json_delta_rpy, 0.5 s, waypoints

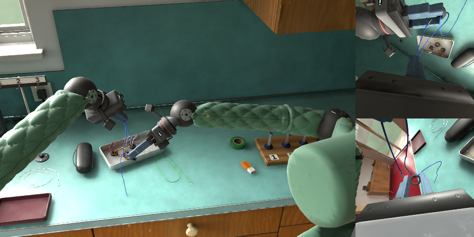R 692 274 159, -16 87 -47, 81 -16 -56, 28. L 754 286 261, 41 -53 -74, 20 85 -50, 0. Camera -199 372 889, 80 -22 -56, -28 -96 -2

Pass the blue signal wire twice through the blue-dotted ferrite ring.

{"right": {"position": {"x": -1.9, "y": 0.5, "z": 0.0}, "rotation": {"roll": 0.0, "pitch": 0.9, "yaw": -0.1}, "grip": 0.00}, "left": {"position": {"x": -6.3, "y": -0.3, "z": -6.0}, "rotation": {"roll": 1.7, "pitch": -8.6, "yaw": 1.3}}}
